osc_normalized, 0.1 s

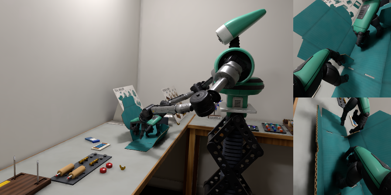R 463 -6 807, 4 -3 -100, 64 77 0, 35, tips 15 13 114, 15 82 115, 7 44 74, -10 40 66, -21 39 60. L 516 147 851, 11 -14 -98, -68 71 -18, 36, tips 15 -21 124, 24 -72 125, 6 -72 125, -10 -40 66, -21 -39 59. Base. Camera 128 1681 1292, 22 -97 -14, -97 -23 5

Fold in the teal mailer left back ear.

[0.000, 0.000, 0.000, 0.000, 0.000, 0.000, 0.17, 0.000, 0.000, 0.000, 0.000, 0.000, 0.000, 0.000, 0.000, 0.000, 0.000, 0.000, 0.000, 0.000, 0.000, 0.000, 0.031, -0.048, -0.012, 0.025, -0.011, -0.039, 0.24, 0.000, 0.000, 0.000, 0.000, 0.000, 0.000, 0.000, 0.000, 0.000, 0.000, 0.000, 0.000, 0.000, 0.000, 0.000, 0.000, 0.000, 0.000]
